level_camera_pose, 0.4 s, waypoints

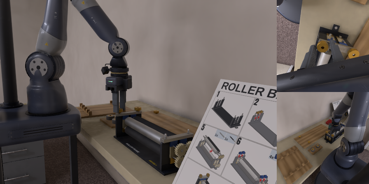R -70 218 909, -1 100 0, 47 0 88, 34. Base. Camera 337, 0 17 99, 100 0 0
R483555477499600500547500588034 B500500500

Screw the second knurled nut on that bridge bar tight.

R483555477499600501530500595034
